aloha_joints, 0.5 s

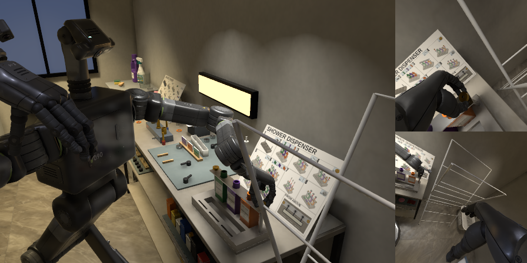R joints 107 67 -39 103 -75 115 -162, 322 -344 548, 0 0 -100, 89 45 0, 96, tips 15 -12 123, 21 106 124, 4 106 125, -13 107 122, -28 104 102. L joints 73 37 -79 104 38 -102 106, 518 201 158, 4 -2 -100, -70 -71 -2, 20, tips 15 -29 124, 24 -63 126, 6 -63 125, -10 -43 56, -22 -42 51. Torso joints 307. Base. Camera 713 -606 736, -43 82 -37, 89 46 -2
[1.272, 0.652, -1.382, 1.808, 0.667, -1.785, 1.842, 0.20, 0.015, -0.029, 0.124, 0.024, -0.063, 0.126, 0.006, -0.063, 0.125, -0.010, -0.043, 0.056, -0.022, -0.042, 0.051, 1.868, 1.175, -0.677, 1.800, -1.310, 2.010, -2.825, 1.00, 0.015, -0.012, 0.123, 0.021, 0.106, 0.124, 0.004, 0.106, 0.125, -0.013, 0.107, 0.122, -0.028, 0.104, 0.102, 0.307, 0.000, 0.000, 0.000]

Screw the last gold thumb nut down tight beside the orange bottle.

[1.282, 0.733, -1.410, 1.867, 0.665, -1.614, 1.671, 0.05, 0.015, -0.037, 0.122, 0.023, -0.057, 0.124, 0.006, -0.061, 0.124, -0.010, -0.043, 0.056, -0.021, -0.042, 0.051, 1.868, 1.175, -0.677, 1.801, -1.310, 2.010, -2.823, 1.00, 0.015, -0.012, 0.123, 0.021, 0.106, 0.124, 0.004, 0.106, 0.125, -0.013, 0.107, 0.122, -0.028, 0.104, 0.102, 0.307, 0.000, 0.000, 0.000]
